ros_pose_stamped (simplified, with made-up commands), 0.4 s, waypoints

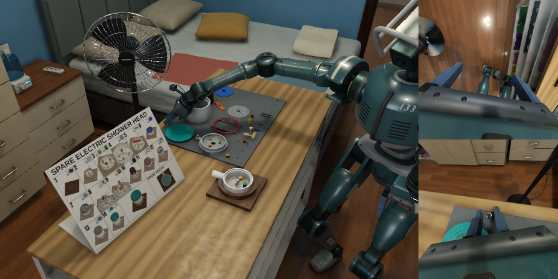R 525 -728 837, 50 -46 -73, -68 -74 0, 25. L 436 276 1037, 1 0 -100, 22 -98 0, 110. Base. Camera 1212 490 1802, -47 -63 -61, -80 60 0
right_pose: {position: {x: 0.5252, y: -0.7276, z: 0.8374}, orientation: {x: 0.866, y: -0.338, z: 0.343, w: 0.135}}
right_gripper: {position: 0.0250}
left_pose: {position: {x: 0.4356, y: 0.2759, z: 1.0370}, orientation: {x: -0.994, y: -0.111, z: -0.003, w: 0.000}}
left_gripper: {position: 0.1100}
base: {forward: 0.0000, left: 0.0000, turn_left: 0.000}

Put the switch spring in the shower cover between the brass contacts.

right_pose: {position: {x: 0.5270, y: -0.7263, z: 0.8332}, orientation: {x: 0.793, y: -0.479, z: 0.319, w: 0.199}}
left_pose: {position: {x: 0.4357, y: 0.2757, z: 1.0364}, orientation: {x: -0.994, y: -0.111, z: -0.003, w: 0.000}}
